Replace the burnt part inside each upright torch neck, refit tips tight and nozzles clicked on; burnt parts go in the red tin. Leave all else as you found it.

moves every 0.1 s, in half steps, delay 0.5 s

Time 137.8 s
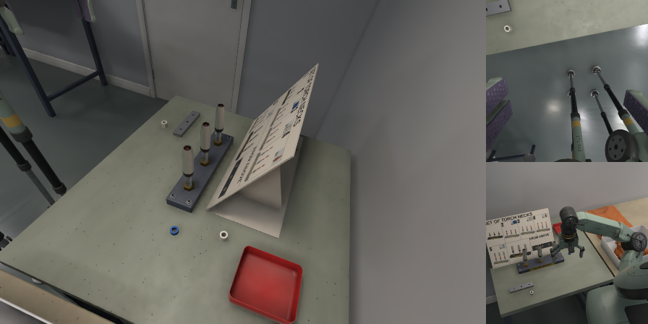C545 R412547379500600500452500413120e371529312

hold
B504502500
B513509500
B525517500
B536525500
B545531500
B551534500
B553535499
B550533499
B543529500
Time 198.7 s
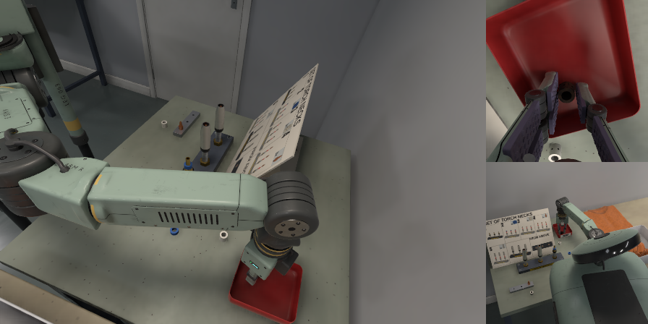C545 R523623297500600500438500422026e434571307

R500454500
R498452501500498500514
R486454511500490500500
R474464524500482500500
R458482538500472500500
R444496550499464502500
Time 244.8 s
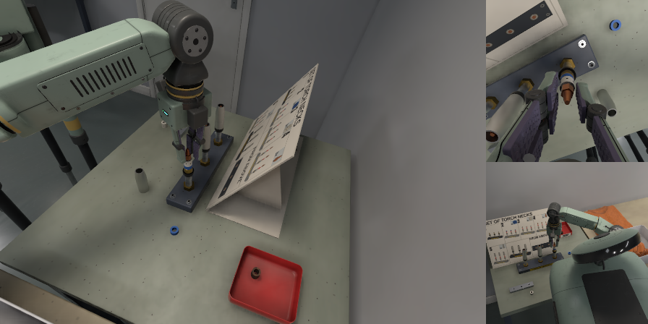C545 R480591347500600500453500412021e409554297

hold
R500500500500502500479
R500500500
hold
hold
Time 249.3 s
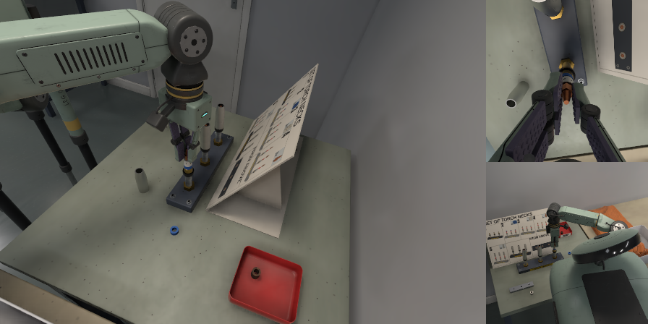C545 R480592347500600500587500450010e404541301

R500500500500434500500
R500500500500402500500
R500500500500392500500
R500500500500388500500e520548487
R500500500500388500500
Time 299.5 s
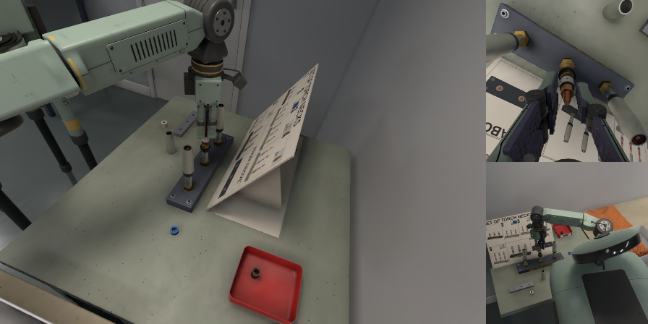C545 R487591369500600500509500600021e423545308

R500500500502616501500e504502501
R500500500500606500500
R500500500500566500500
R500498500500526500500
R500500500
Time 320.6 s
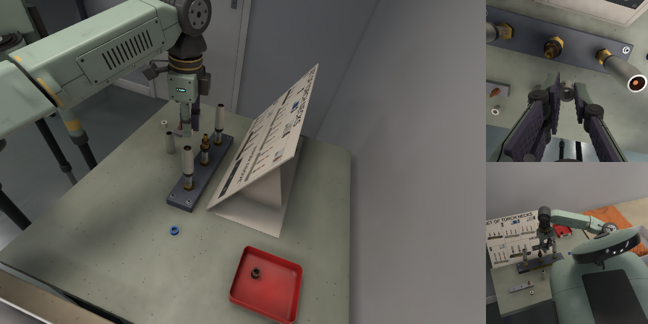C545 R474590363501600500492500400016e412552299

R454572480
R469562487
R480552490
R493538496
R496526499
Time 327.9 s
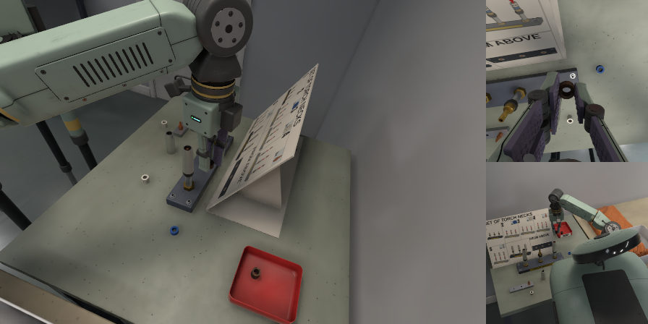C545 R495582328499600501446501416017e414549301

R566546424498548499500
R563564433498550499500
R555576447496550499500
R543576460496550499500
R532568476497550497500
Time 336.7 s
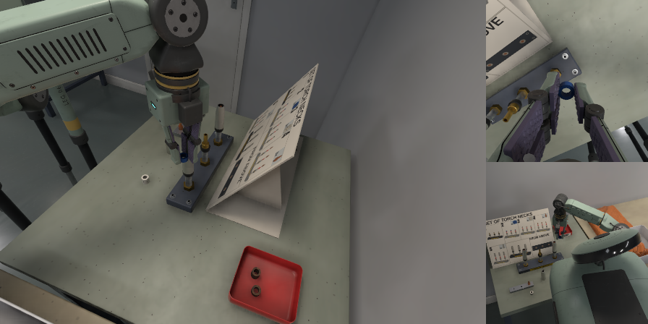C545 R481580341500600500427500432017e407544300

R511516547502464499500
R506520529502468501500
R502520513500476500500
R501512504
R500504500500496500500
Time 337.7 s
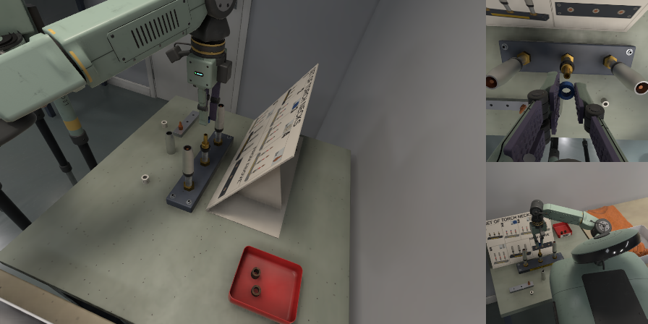C545 R487582370500600500473500404017e425547309

R499524498
R498530499
R498528499
R500524500
R500520500e497502497
R500514500
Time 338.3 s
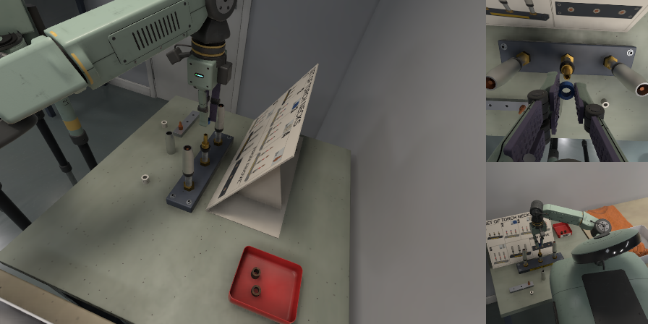C545 R487584369500600500473500404017e425548309

R500512500
R502510501
R500510500
R500508500
R500506500
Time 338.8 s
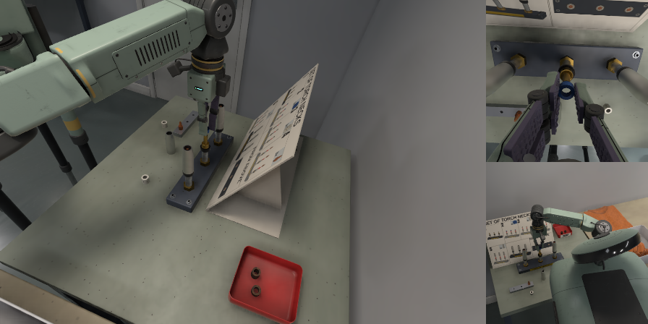C545 R487590369500600500473500404017e425550308

R500506500
hold
R500502500
R500500500
hold
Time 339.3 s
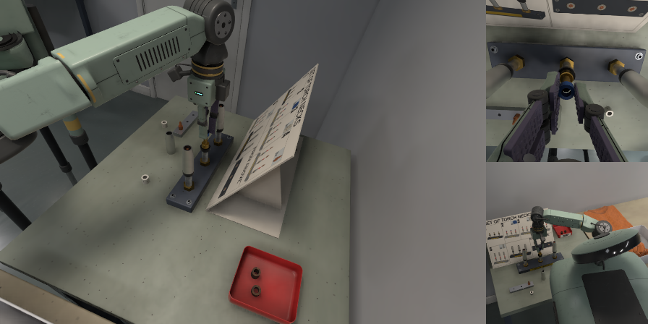C545 R487592369500600500473500404017e425551307

hold
R500512500
R500524500
R500528500
R500524500
R500516500
R500510500
R500506500
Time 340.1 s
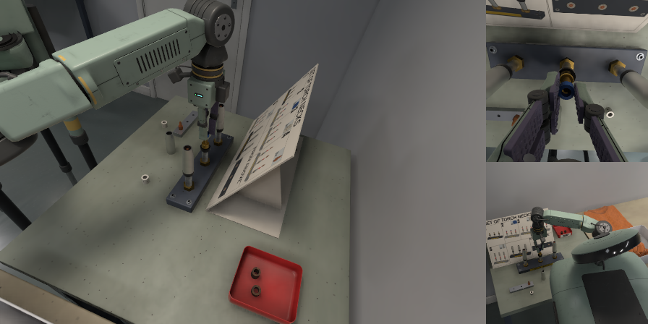C545 R487595369500600500473500404017e425552307

hold
hold
R500500500500500500512
hold
hold
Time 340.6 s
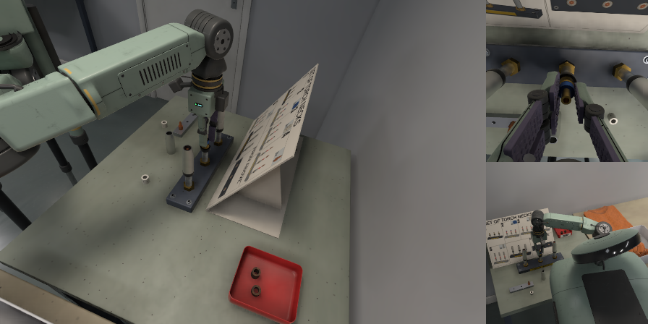C545 R487599369500600500473500404017e425554306

hold
hold
hold
hold
hold
R500480500
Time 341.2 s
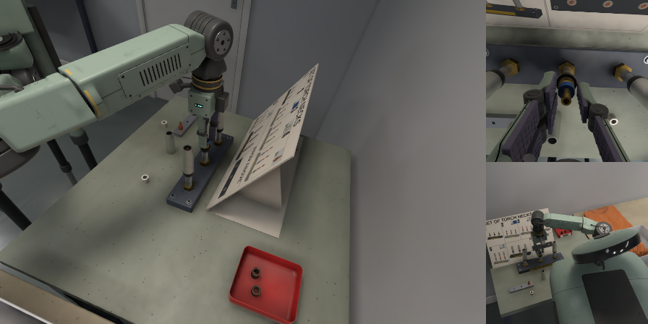C545 R487599369500600500473500404029e425554306

R498458499500500500505
R490442497
R480444490500498500500
R456466479500494500500
R434494470500488500500
R415518463500480500500
R410534459500474500500e422532448
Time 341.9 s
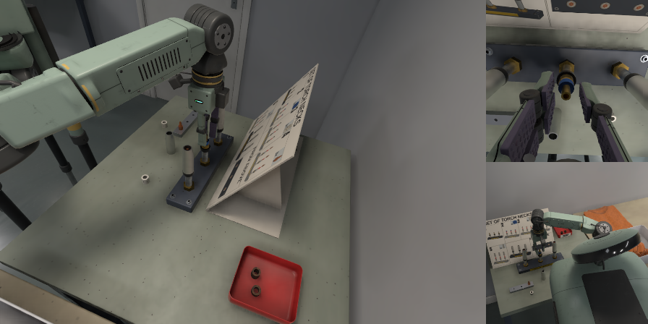C545 R487593369500600500473500404031e425551307

R412552460499472502500e407516454
R416564461499470502500e410526459
R426568468499470502500e425544463
R441566474502472501500e442556470
R458562481499472502500
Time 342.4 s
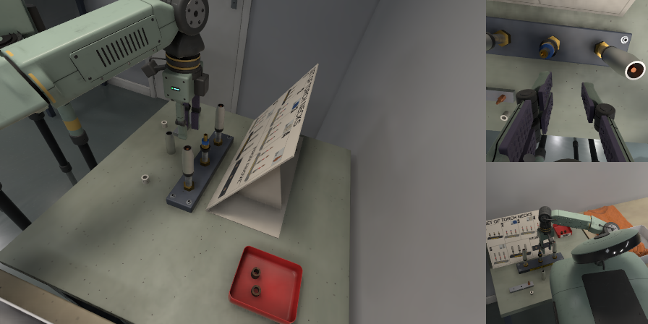C545 R472590363501600500483500401034e410553297

R472554488499472502500
R485542494499476502500
R494528498500482500500
R498514499500490500500
hold
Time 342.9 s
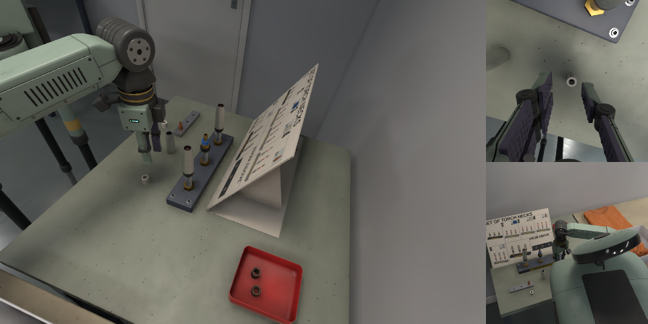C545 R453606354501600500509500400034e392564289

hold
R500500500
R500504500
R501520498
R501536498
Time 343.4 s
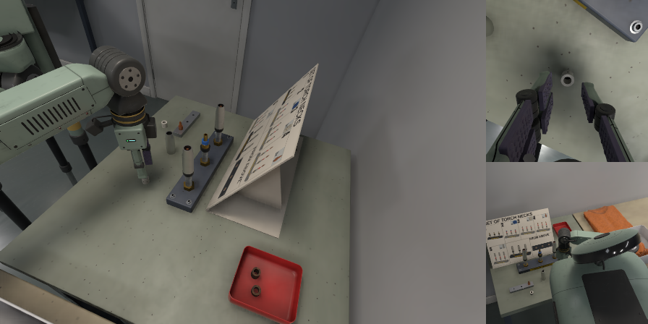C545 R450614353500600500525500403034e390570287

R498542499
R500536500
R500526500
R500518500
hold
hold
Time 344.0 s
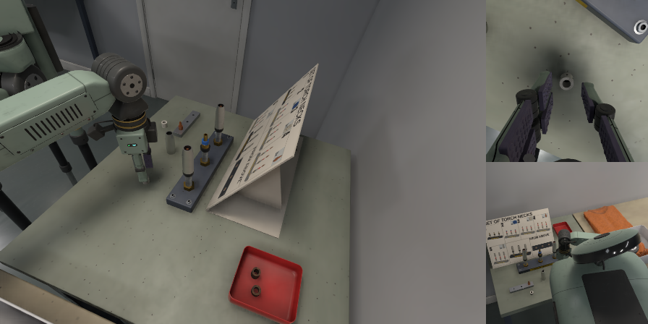C545 R451619353500600500525500403034e390573287

R500500500
R500500500500500500478
hold
hold
hold
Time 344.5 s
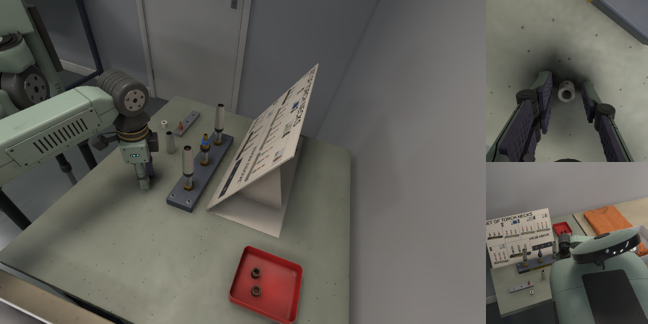C545 R450624353500600500525500403034e390575287

hold
hold
hold
hold
hold
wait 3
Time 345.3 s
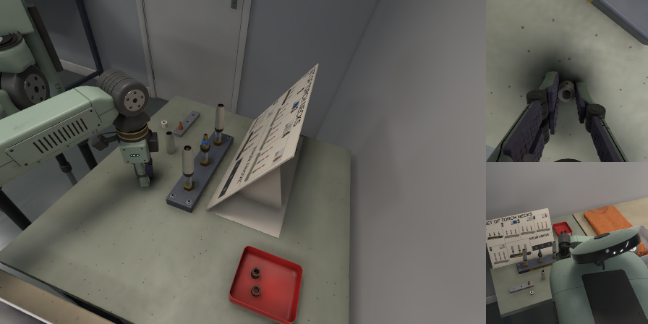C545 R450624353500600500525500403016e390575287

R504482501
R509460505
R524436511500498500500
R539424518500496500500
R553420524
R562420529
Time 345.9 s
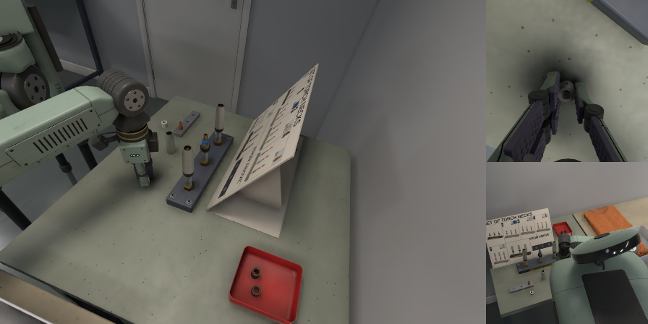C545 R451621353500600500525500403016e390574287

R568422530
R571422533
R570426533
R570430531498498499500
R562436529500494500500
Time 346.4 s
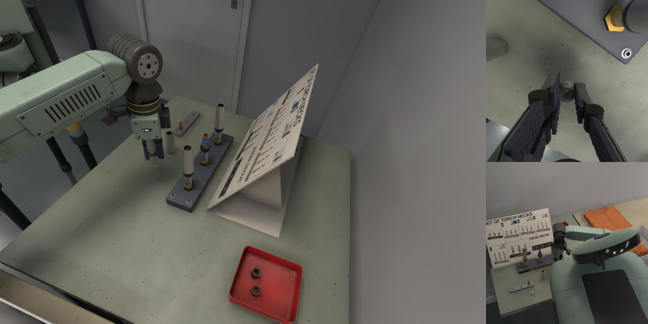C545 R461604358500600500527500404016e402563292

R557446525500492500500e546466543
R546464520499490498500
R539480518499490498500
R526498512501492498500
R513510506501494498500
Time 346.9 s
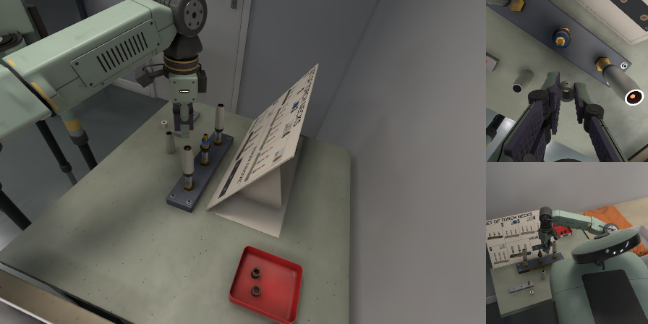C545 R480583367499600501529501404016e420552303

R504512501501496498500
hold
R500500500
hold
R500502500
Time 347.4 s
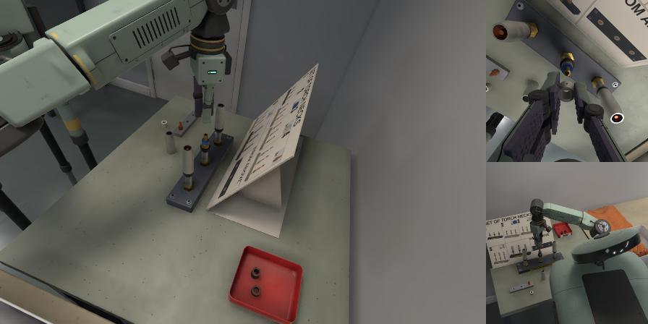C545 R487581370500600500536500407016e427549309

R500512500
R500522500
R501528498
R501528498
R500524500
R500520500
R500516500
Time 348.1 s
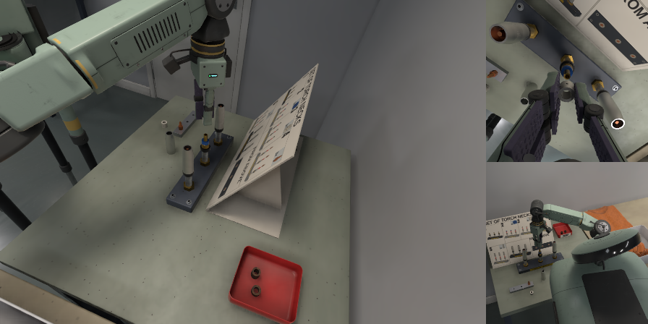C545 R487583370500600500536500407016e427551308

R500512500
R500510500
R500508500
R500508500
R500508500
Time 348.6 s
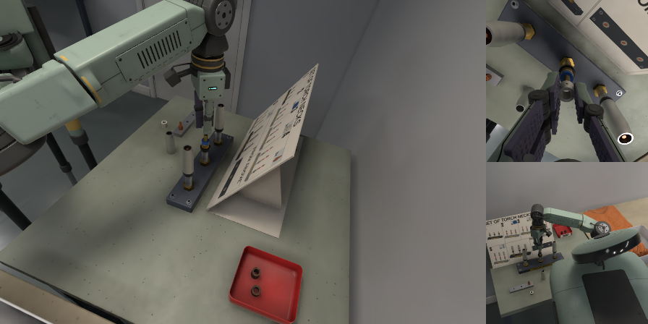C545 R488589369500600500536500407016e427554307

R500506500
R500504500
hold
R500502500
hold
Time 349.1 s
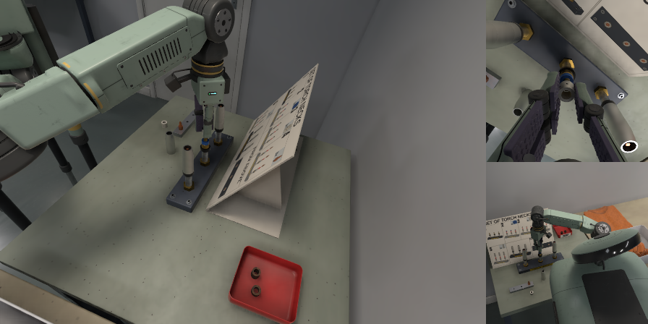C545 R488591370500600500536500407016e427555307

hold
R500510500
R500518500
R500520500
R500512500
R500506500
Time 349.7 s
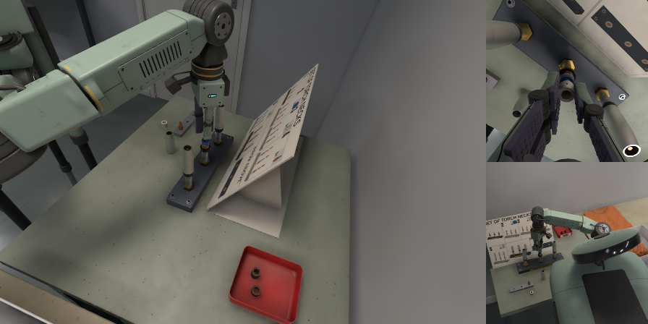C545 R488592370500600500536500407016e427555307

hold
hold
hold
R500502500499500502512
hold
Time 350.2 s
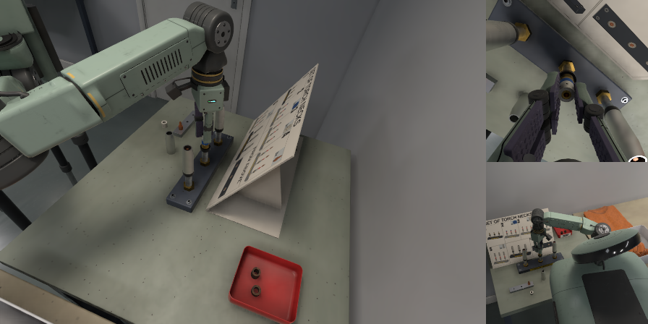C545 R488596370500600500536500407016e427557306

R500502500500500500500
hold
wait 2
R500480500
R497460503
R490450514
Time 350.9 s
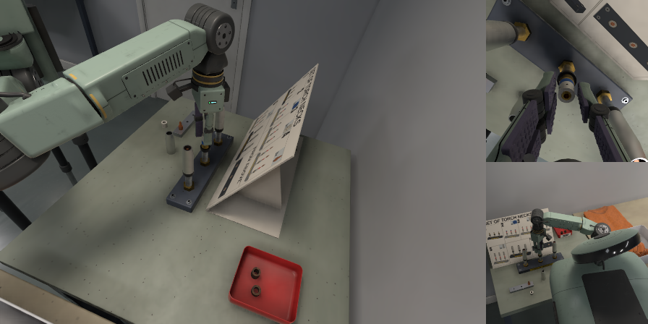C545 R488596369500600500536500407028e427557306

R483460528
R469484549500504500500
R457510567500510500500
R450530579500518500500e513484519
R446540586500522500500e516482523
R446544586501524502500e521484527
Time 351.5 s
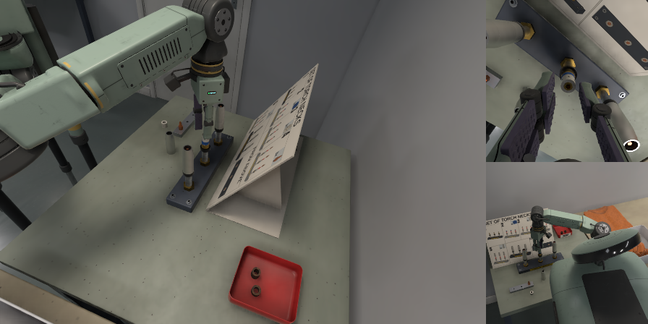C545 R486589371500600500536500407028e427552308

R447546582501524502500
R451546575502526501500e532498532
R458546565502524501500e540524526
R469548549502524501500e536530521
R480546532502524501500
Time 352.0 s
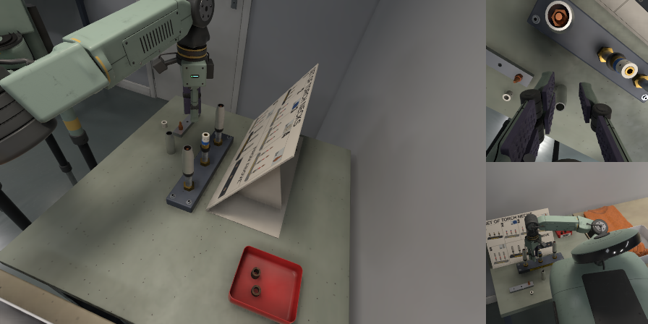C545 R475593390501600499524499403028e431548313

R489536516502520501500
R496524507500516500500
R499514502
hold
hold
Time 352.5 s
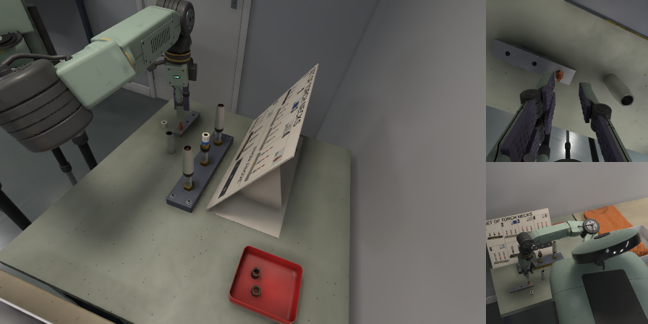C545 R464606406500600500502500400028e439551320

hold
R500516500
R501530498
R501538498
R501532498
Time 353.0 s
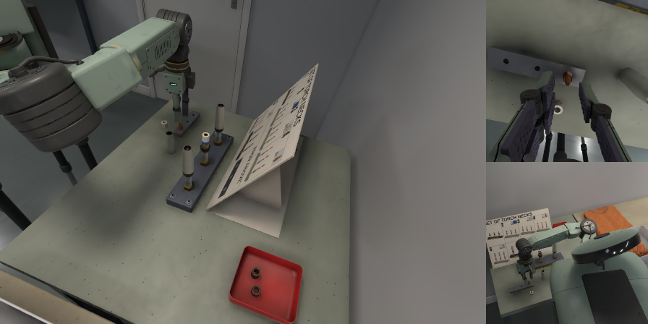C545 R463610408500600500493500400028e440551321

R498528499
R498522499
R500516500
R502512501
hold
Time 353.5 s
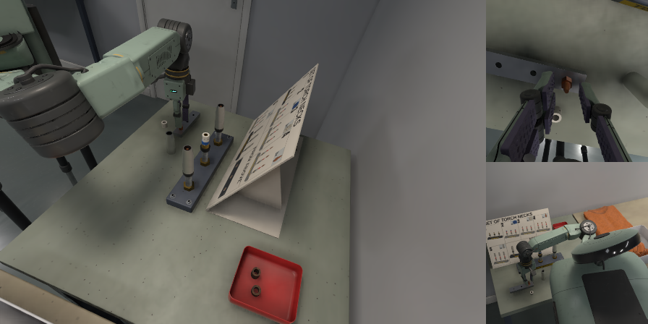C545 R463617407500600500493500400028e441554320

hold
hold
R500500500500500500472
hold
hold
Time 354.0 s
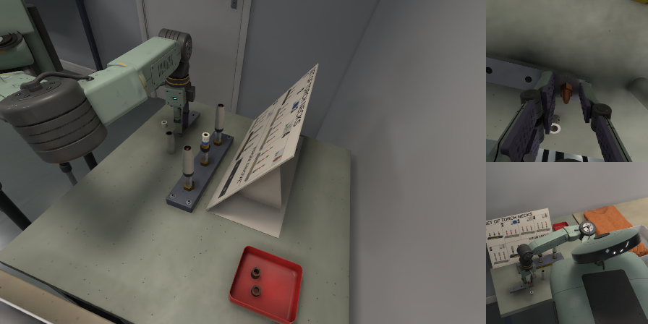C545 R463621408500600500493500400028e441556320

hold
hold
hold
hold
hold
hold
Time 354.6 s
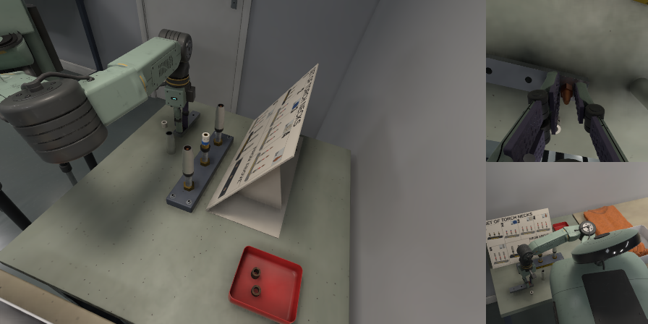C545 R463621408500600500493500400012e442556320

hold
hold
hold
R501484498
R501468496
